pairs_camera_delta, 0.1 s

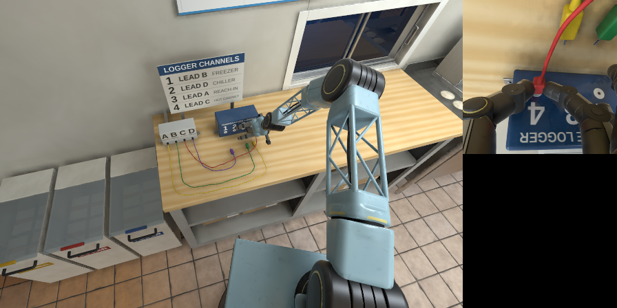R 131 -146 1312, -26 1 97, -93 27 -25, 9, tips 0 -19 175, 30 95 176, 0 14 177, -30 95 176. Camera 1041, 0 -58 -82

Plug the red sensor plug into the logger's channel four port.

position x=-1 y=-3 z=+4 rotation rx=+4.4 ry=-1.8 rz=+0.7 grip=-9 thumb thumb_x=+0 thumb_y=+25 thumb_z=-12 index index_x=+0 index_y=-1 index_z=+0 middle middle_x=+0 middle_y=-38 middle_z=-23 ring ring_x=+0 ring_y=-1 ring_z=+0
